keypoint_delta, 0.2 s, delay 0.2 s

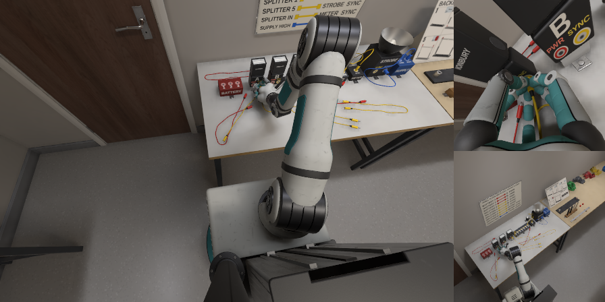R 175 729 742, -22 39 89, -9 90 -42, 6, tips 0 -10 141, 10 -3 141, 9 8 142, -9 8 142, -9 -4 141. Base. Camera 1539, 0 90 45, 100 0 0

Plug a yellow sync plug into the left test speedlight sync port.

R499500505501496502500504498t500499500i500499500m501500500r500501500l499500501 B500500500
